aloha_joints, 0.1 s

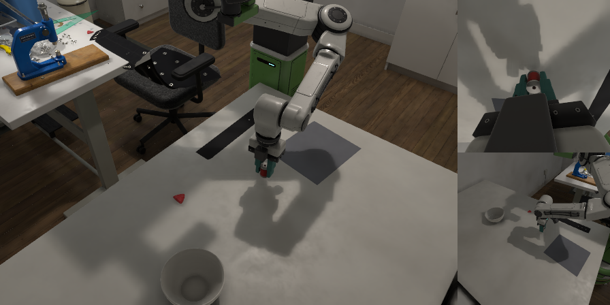R joints -130 82 114 116 -71 -72 1, 435 325 849, 0 0 -100, 15 -99 0, 27. Torso joints 451. Camera 1110 760 1690, -55 -47 -70, -65 76 0
[-2.264, 1.427, 1.990, 2.020, -1.243, -1.262, 0.014, 0.28, 0.451]

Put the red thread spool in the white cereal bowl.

[-2.161, 1.425, 1.914, 1.983, -1.289, -1.317, -0.066, 0.00, 0.451]
